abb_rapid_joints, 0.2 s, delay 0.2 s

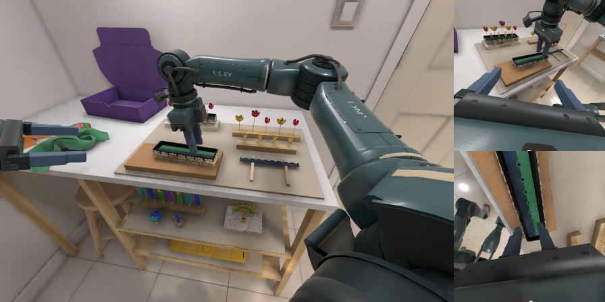R joints 103 39 -96 85 -79 101 5, 500 -225 888, -10 -8 -99, 66 -75 -1, 32. L joints 57 20 -25 85 -86 82 -41, 538 28 972, 7 -92 -38, -100 -7 0, 110. Torso joints 243. Base. Head -35 37. Camera 100 -50 1185, 65 -46 -60, -58 -82 0
T_ROB_R: MoveAbsJ [103.0,39.1,-95.8,85.1,-79.2,100.6,4.7], vmax, fine, tool0;
T_ROB_R: g_MoveTo 32.5;
T_ROB_L: MoveAbsJ [57.1,19.6,-25.4,85.3,-85.8,81.6,-41.0], vmax, fine, tool0;
T_ROB_L: g_MoveTo 110.0;
Set_torso [243.0];
Set_base [0.0,0.0,0.0];
Set_head [-35.3,36.9];

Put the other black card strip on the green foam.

T_ROB_R: MoveAbsJ [104.2,56.3,-94.9,100.3,-80.7,100.8,1.4], vmax, fine, tool0;
Set_base [0.0,0.2,0.0];
